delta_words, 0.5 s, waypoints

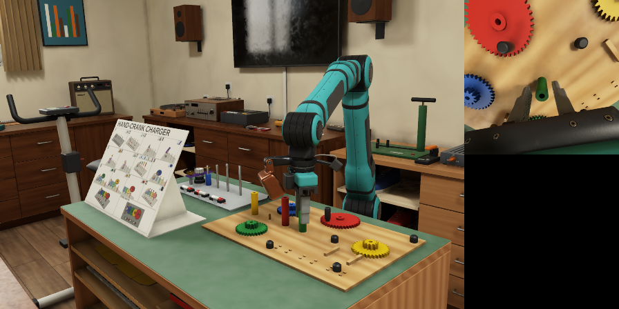R 163 396 1036, 0 100 0, 11 0 -99, 37. Camera 446, -1 22 98, 100 4 0

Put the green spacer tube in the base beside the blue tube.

R up 8 away 1 tipaway 0 close 37
